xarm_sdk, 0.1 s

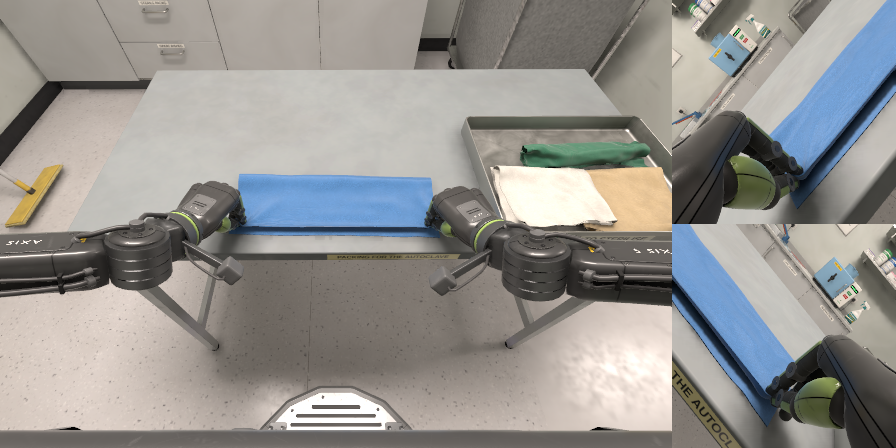R 433 -183 842, 38 0 -92, 87 34 36, 0, tips 17 49 124, 26 54 127, 5 38 119, -10 43 56, -22 42 51. L 444 184 841, 37 0 -93, -88 33 -35, 0, tips 16 -43 124, 25 -48 125, 6 -45 124, -10 -43 56, -22 -42 51. Base. Head 0 55. Camera 94 0 1328, 57 0 -82, 0 -100 0
right.set_servo_cartesian([432.7, -183.2, 841.8, 158.7, 7.8, 108.6])
right.set_gripper_position(0)
right.move_thumb(17.0, 49.5, 123.7)
right.move_index(25.7, 54.1, 126.8)
right.move_middle(5.0, 38.5, 119.4)
right.move_ring(-9.9, 42.6, 56.0)
right.move_little(-22.0, 41.9, 51.1)
left.set_servo_cartesian([443.7, 184.2, 841.0, -159.3, 7.0, -108.2])
left.set_gripper_position(0)
left.move_thumb(15.9, -42.8, 124.4)
left.move_index(25.2, -48.4, 125.2)
left.move_middle(5.9, -44.8, 124.1)
left.move_ring(-10.1, -42.8, 55.8)
left.move_little(-22.0, -42.1, 51.1)
base.move(0.0, 0.0, 0.0)
head.move(0.0, 55.0)

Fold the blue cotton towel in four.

right.set_servo_cartesian([432.7, -183.3, 842.0, 158.7, 7.8, 108.6])
right.set_gripper_position(161)
right.move_thumb(15.0, 20.5, 125.7)
right.move_index(25.7, 74.1, 126.8)
right.move_middle(6.0, 70.5, 125.4)
right.move_ring(-9.9, 40.6, 64.0)
right.move_little(-21.0, 38.9, 56.1)
left.set_servo_cartesian([443.8, 184.4, 841.1, -159.3, 7.1, -108.3])
left.set_gripper_position(161)
left.move_thumb(14.9, -20.8, 124.4)
left.move_index(25.2, -73.4, 126.1)
left.move_middle(6.9, -71.8, 126.1)
left.move_ring(-10.1, -40.8, 63.8)
left.move_little(-21.0, -41.1, 55.1)
base.move(0.2, 0.2, 0.0)
